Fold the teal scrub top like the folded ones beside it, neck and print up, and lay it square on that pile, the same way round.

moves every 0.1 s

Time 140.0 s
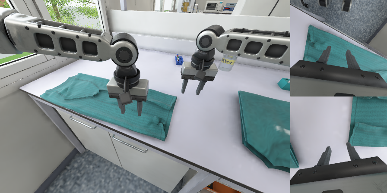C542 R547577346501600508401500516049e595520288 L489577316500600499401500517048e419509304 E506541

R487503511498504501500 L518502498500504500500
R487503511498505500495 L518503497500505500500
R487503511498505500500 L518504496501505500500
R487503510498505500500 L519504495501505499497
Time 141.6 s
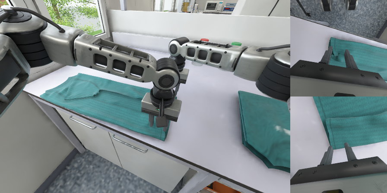C542 R531589358500600500407500537037e571528299 L512589310500600500407500536039e442515310 E506541

R499500500 L500500500
hold
hold
hold
R501502500 L500502500
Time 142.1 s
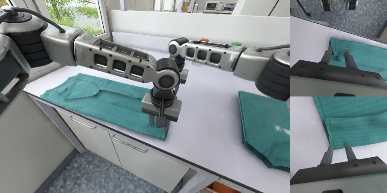C542 R530589358500600500407500537037e571528299 L512589310500600500407500537039e442515310 E506541

R501505501 L500505500
R501508501 L500507500
R500509500e498501501 L500509500
R500509500 L501510500
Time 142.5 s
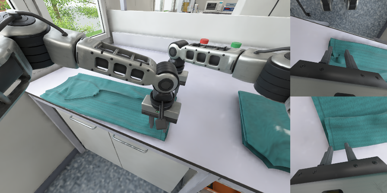C542 R531592358500600500407500537037e571529299 L512592310500600500407500537039e442516310 E506541

R500509500 L501509500e504500500
R501508500 L500508500e503500500
R501507500 L500506500
hold
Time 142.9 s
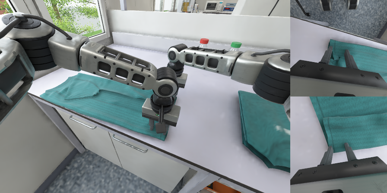C542 R531595358500600500407500537037e571531299 L512595310500600500407500537039e444517310 E506541

L500501500501500500497
L500500500501500500508
L500500500500500500500
hold
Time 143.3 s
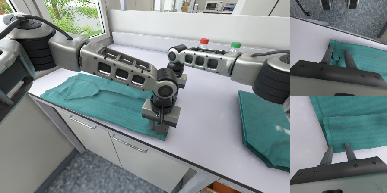C542 R531596358500600500407500537037e571531299 L512596310500600500407500537037e444517310 E506541

hold
hold
R500501500
R500503500 L500502500
R500504500 L500503500
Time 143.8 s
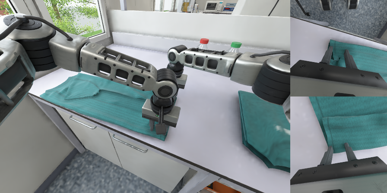C542 R531596358500600500407500537037e571531299 L512596310500600500407500537037e444517311 E506541

R500504500 L500504500
R500505500 L500504500
R500505500 L500504500
R500505500 L500504500
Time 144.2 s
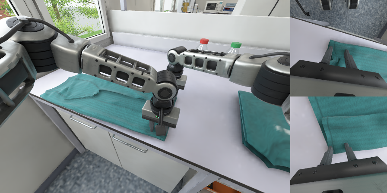C541 R531597358500600500407500537037e570532299 L512597310500600500407500537037e444518311 E506541

L500504500
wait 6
R500504500500500501492 L500504500500500500493
hold
L499503500
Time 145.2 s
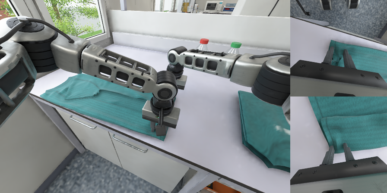C541 R531597358500600501407500537030e571532299 L512597310501600501407500537030e444518311 E506541

hold
R501504500500500500494 L499504500499500501494
hold
L499503500
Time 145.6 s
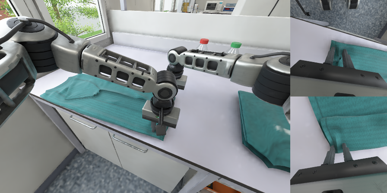C541 R531597358500600501407500537024e571532299 L512597310500600500407500537025e444518311 E506541

R500505500499500500500
R500504500499500500493 L499504500500500500493
hold
hold
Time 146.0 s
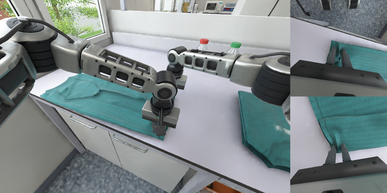C541 R531597358500600500407500537018e571532299 L512597310501600501407500537018e444518311 E506541

hold
R500505500500500500493 L499503500500500501493
hold
R500504500
L499504501
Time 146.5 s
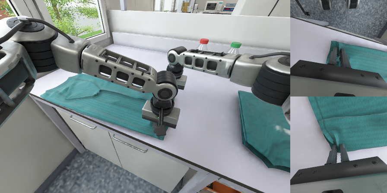C541 R531597359500600501407500537012e571532299 L512597310500600501407500537012e444518311 E506541

R500504500499500500496 L499504500499500500496
hold
hold
L500503500
hold
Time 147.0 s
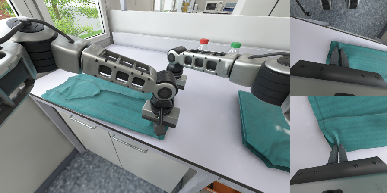C541 R531597359500600500407500537007e570532299 L512597310500600500407500537007e444518311 E506541

R501505500 L500503500500500500495
hold
L499504500
hold
L499503500
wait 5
L500504500
hold
L499503500
